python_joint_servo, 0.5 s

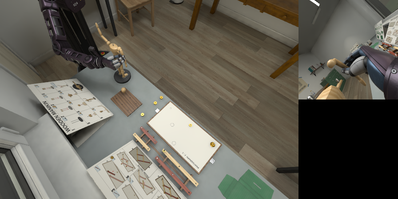R joints 37 39 -18 69 138 -17 -8, 679 -293 999, 60 80 11, 78 -60 18, 8, tips 12 26 105, 20 46 106, 6 48 105, -9 36 47, -19 35 43. Torso joints 597. Base. Camera 1084 -729 1606, -23 40 -89, 89 46 -2
arm.servo_j([0.652, 0.686, -0.308, 1.198, 2.412, -0.290, -0.132])
arm.gripper.move(0.008)
arm.move_thumb(0.012, 0.026, 0.105)
arm.move_index(0.020, 0.046, 0.106)
arm.move_middle(0.006, 0.048, 0.105)
arm.move_ring(-0.009, 0.036, 0.047)
arm.move_little(-0.019, 0.035, 0.043)
torso.move(0.597)
base.move(0.000, 0.000, 0.000)

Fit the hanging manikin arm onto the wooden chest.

arm.servo_j([0.564, 0.676, -0.274, 1.293, 2.412, -0.241, -0.136])
arm.gripper.move(0.000)
arm.move_thumb(0.014, 0.036, 0.103)
arm.move_index(0.018, 0.039, 0.103)
arm.move_middle(0.005, 0.043, 0.103)
arm.move_ring(-0.009, 0.036, 0.046)
arm.move_little(-0.018, 0.036, 0.043)
